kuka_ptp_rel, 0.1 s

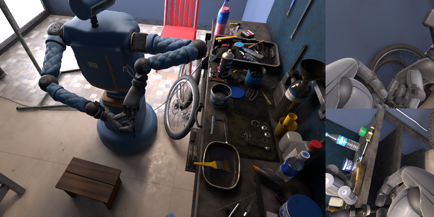R joints 82 -5 -90 71 -85 10 -93, 506 311 86, -42 91 3, 81 39 -44, 0, tips 16 37 107, 24 52 109, 6 45 63, -14 43 56. L joints 143 74 -117 127 81 -65 44, 506 305 150, 0 -1 -100, -98 21 0, 9, tips 16 -34 124, 25 -60 124, 6 -59 124, -13 -40 66. Torso joints 216. Camera 1057 563 876, -63 -13 -76, -20 98 0

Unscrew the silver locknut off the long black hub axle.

R: PTP_REL {A1 0.03, A2 0.02, A3 -0.03, A4 0.02, A5 -0.03, A6 -0.02, A7 0.06}
L: GRIP(12.2)
